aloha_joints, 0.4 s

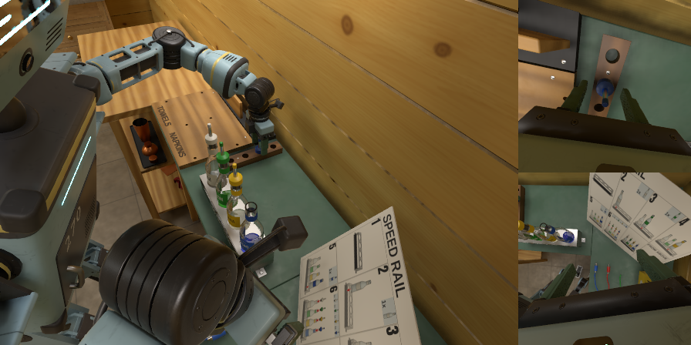R joints 124 63 -71 117 -79 91 -159, 451 -262 1187, 34 25 -91, 60 -80 0, 110. L joints 112 54 -106 90 91 -75 56, 527 351 901, 0 0 -100, 34 -94 0, 60. Torso joints 453. Base. Camera 429 -407 1578, 9 68 -73, 99 -12 1
[1.956, 0.938, -1.845, 1.574, 1.582, -1.308, 0.977, 0.55, 2.171, 1.106, -1.241, 2.045, -1.370, 1.586, -2.781, 1.00, 0.453, 0.000, 0.000, 0.000]

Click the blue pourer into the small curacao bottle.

[1.963, 0.931, -1.881, 1.572, 1.583, -1.273, 0.981, 0.55, 2.174, 1.106, -1.239, 2.043, -1.369, 1.588, -2.781, 1.00, 0.453, 0.000, 0.000, 0.000]
